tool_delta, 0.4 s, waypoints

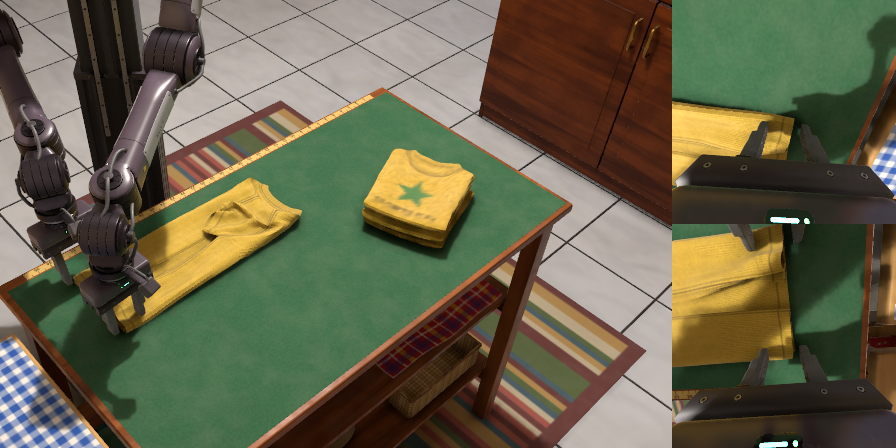R -405 1095 1000, 14 99 -8, -72 4 -70, 44. L -302 1096 895, 3 100 3, -67 5 -74, 46. Base. Camera 1121, 4 69 72, 100 -6 0

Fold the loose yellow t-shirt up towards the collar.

R500500507 L500500508500500500500 B500500500
